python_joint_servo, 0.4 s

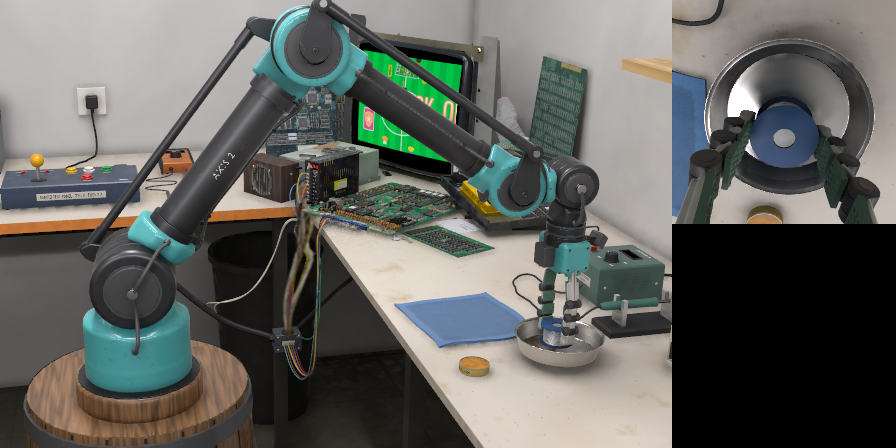R joints 5 38 124 0 90 -10, 906 -97 54, 0 0 -100, 10 -99 0, 55. Camera 178 -1455 715, 23 92 -31, 97 -24 1
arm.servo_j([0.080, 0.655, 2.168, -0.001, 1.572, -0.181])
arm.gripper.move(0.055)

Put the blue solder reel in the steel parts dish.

arm.servo_j([0.081, 0.670, 2.191, 0.000, 1.573, -0.181])
arm.gripper.move(0.068)
